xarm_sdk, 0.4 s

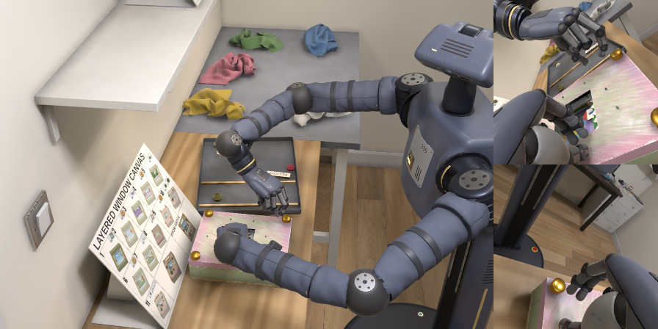R 483 -68 115, -7 6 -100, -83 55 9, 30, tips 15 24 125, 24 69 125, 6 69 126, -10 40 66, -21 39 60. L 579 74 93, -2 -26 -97, 9 96 -26, 4, tips 15 -37 124, 24 -56 125, 6 -56 125, -10 -40 67, -22 -39 60. Base. Camera 624 1170 1165, -5 -81 -59, -100 7 -2
right.set_servo_cartesian([482.8, -67.6, 114.9, 174.9, 0.5, -123.8])
right.set_gripper_position(266)
right.move_thumb(15.1, 24.0, 124.9)
right.move_index(23.9, 68.9, 125.2)
right.move_middle(6.3, 69.4, 125.5)
right.move_ring(-10.0, 40.1, 65.9)
right.move_little(-21.4, 39.0, 59.6)
left.set_servo_cartesian([579.1, 74.4, 93.2, -165.1, 0.0, 174.6])
left.set_gripper_position(36)
left.move_thumb(15.3, -37.1, 124.5)
left.move_index(24.1, -56.3, 125.1)
left.move_middle(6.3, -56.0, 124.9)
left.move_ring(-9.8, -40.2, 66.6)
left.move_little(-21.6, -39.1, 59.8)
base.move(0.0, 0.0, 0.0)

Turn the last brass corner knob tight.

right.set_servo_cartesian([449.1, -64.2, 116.0, 178.9, 0.3, -96.7])
right.move_thumb(15.0, 23.4, 124.8)
right.move_middle(6.2, 69.5, 125.1)
right.move_ring(-10.1, 40.1, 66.0)
right.move_little(-21.5, 39.3, 59.7)
left.set_servo_cartesian([579.4, 73.4, 92.9, -165.1, 0.2, 174.6])
left.set_gripper_position(39)
left.move_thumb(15.4, -36.8, 124.6)
left.move_index(24.0, -56.8, 125.5)
left.move_middle(6.3, -55.8, 125.1)
left.move_ring(-9.9, -40.2, 66.7)
left.move_little(-21.5, -39.1, 59.9)
